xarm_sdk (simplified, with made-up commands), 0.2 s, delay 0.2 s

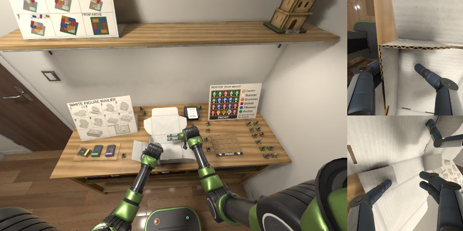R 586 -49 73, 33 66 -67, -27 75 61, 58, tips 0 -37 145, 12 38 147, -12 38 146. L 459 64 20, -11 0 -99, 99 -4 -11, 39, tips 0 28 143, 12 -28 145, -12 -27 146. Base. Head -5 50. Camera 108 -8 894, 64 -6 -76, -10 -100 0
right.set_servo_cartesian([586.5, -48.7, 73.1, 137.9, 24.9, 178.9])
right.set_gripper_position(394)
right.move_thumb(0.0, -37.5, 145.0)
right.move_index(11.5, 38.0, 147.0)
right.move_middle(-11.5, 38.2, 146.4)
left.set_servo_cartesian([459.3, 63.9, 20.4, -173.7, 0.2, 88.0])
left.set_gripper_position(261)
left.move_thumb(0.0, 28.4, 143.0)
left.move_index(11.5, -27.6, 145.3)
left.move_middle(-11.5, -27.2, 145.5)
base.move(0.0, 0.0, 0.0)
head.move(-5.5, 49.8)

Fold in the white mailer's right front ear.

right.set_servo_cartesian([587.3, -45.2, 71.2, 137.9, 24.4, 178.4])
right.set_gripper_position(400)
right.move_thumb(0.0, -38.3, 145.6)
right.move_index(11.5, 38.1, 147.0)
right.move_middle(-11.5, 38.6, 146.5)
left.set_servo_cartesian([456.3, 64.9, 13.7, -172.2, 0.0, 88.0])
left.move_thumb(0.0, 30.9, 145.0)
left.move_index(11.5, -25.0, 145.5)
left.move_middle(-11.5, -24.7, 145.7)
base.move(0.1, 0.1, 0.0)
